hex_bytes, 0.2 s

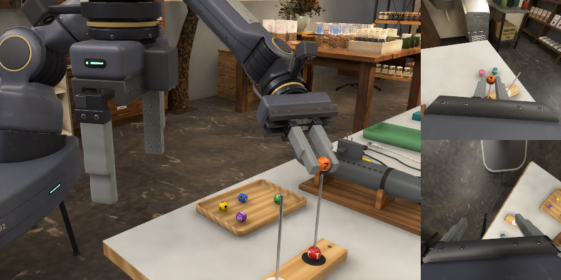R -77 156 377, 0 100 0, 23 0 97, 110. L 156 222 535, 24 50 -83, -96 -1 -28, 19. Camera 396, 0 33 94, 100 0 0

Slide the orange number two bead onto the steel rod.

80080080080080080000079A8048437F97FB7F4DC1
